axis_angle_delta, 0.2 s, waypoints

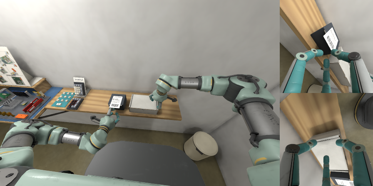R 537 -75 115, 25 3 -97, -61 78 -14, 57, tips 0 -37 147, 33 19 147, -30 17 147. L 441 226 76, 93 0 -38, 38 4 93, 24, tips 0 23 146, 16 -9 145, -16 -9 145. Base. Head 6 46. Camera 106 9 644, 69 7 -72, 10 -100 0

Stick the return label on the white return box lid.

right position: 3.1 -2.1 1.5; rotation: 0.64 0.25 0.72 8.3; gripper: 4.0; thumb: 0.0 0.9 -0.2; index: -1.1 -0.6 -0.3; middle: 1.1 -0.6 -0.4
left position: 0.5 0.9 -0.2; rotation: 0.70 -0.70 -0.16 3.2; gripper: 3.2; thumb: 0.0 0.1 0.1; index: 0.4 -0.2 0.1; middle: -0.5 -0.3 0.2
base: 0.0 0.0 0.0
head: -0.1 0.0
